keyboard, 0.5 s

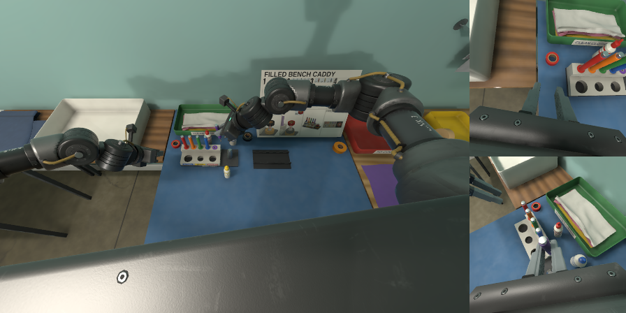R -61 531 432, -61 74 28, 34 -7 94, 13. L -317 596 374, 13 82 56, 98 -1 -22, 28. Camera 702, 0 86 51, 100 0 0

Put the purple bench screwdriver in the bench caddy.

R> a21 f30 w3 k2 e3 j3 x13
